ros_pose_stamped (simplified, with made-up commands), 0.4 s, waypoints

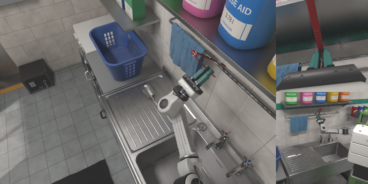R 287 758 1377, 46 63 62, 80 -59 0, 15. Camera 321 148 1950, -32 53 -78, 88 47 -5
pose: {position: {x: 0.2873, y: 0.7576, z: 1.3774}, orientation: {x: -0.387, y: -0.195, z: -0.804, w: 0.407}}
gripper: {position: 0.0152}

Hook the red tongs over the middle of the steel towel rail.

pose: {position: {x: 0.3173, y: 0.7986, z: 1.3242}, orientation: {x: -0.546, y: -0.278, z: -0.706, w: 0.355}}
gripper: {position: 0.0000}
